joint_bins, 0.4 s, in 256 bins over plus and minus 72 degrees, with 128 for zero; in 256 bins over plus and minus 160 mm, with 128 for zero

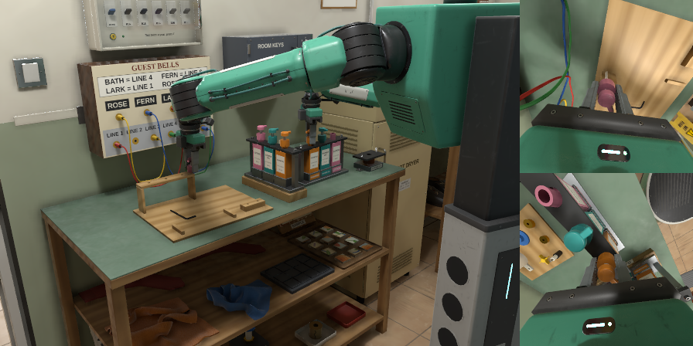R joints 59 -1 -61 66 -131 101 153, 645 69 163, 0 0 -100, -99 14 0, 31. L joints 64 56 -75 70 -103 78 -57, 648 515 115, 0 2 -100, -95 -33 -1, 31. Torso joints 751. Base. Camera -809 821 594, 88 -33 -32, -36 -93 -2

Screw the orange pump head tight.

128 128 128 127 128 128 128 135 128 128 128 128 128 128 128 1 128 128 128 128
